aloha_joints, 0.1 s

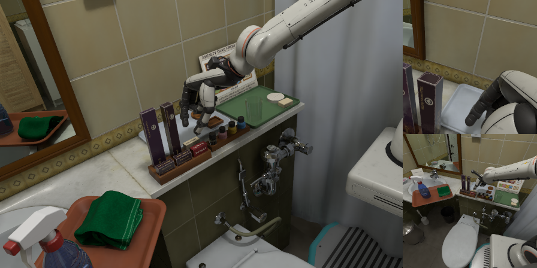R joints -38 5 117 143 -22 -85, 565 380 102, 9 41 -91, 99 -13 4, 18, tips 21 38 176, 22 94 178, 9 62 104, -14 58 92, -31 57 83. Torso joints 390. Base. Camera -34 878 577, 63 -55 -55, -71 -69 -12
[-0.665, 0.092, 2.035, 2.491, -0.376, -1.481, 0.13, 0.021, 0.038, 0.176, 0.022, 0.094, 0.178, 0.009, 0.062, 0.104, -0.014, 0.058, 0.092, -0.031, 0.057, 0.083, 0.390, 0.000, 0.000, 0.000]

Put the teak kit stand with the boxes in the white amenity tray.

[-0.695, 0.109, 1.989, 2.539, -0.452, -1.493, 0.30, 0.021, 0.022, 0.176, 0.022, 0.111, 0.178, 0.009, 0.062, 0.105, -0.014, 0.058, 0.093, -0.030, 0.055, 0.084, 0.390, 0.000, 0.000, 0.000]
